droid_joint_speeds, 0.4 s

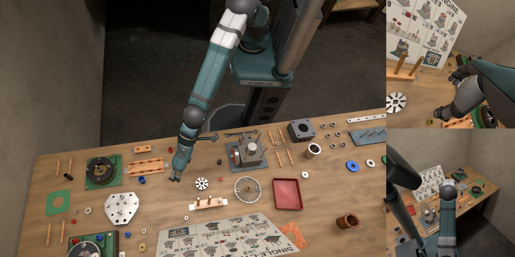R joints -64 43 88 10 0, 337 611 172, 1 3 -100, 43 90 3, 68, tips 15 5 124, 21 88 125, 4 88 125. Torso joints 674. Base. Camera 273 904 1014, 4 -49 -87, -100 -6 -1

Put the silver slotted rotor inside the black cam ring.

[0.00, 0.00, 0.00, 0.00, 0.00, 0.29, 0.000, 0.000, 0.000, 0.000, 0.000, 0.000, 0.000, 0.000, 0.000, 0.000, -0.185, 0.000, 0.001]
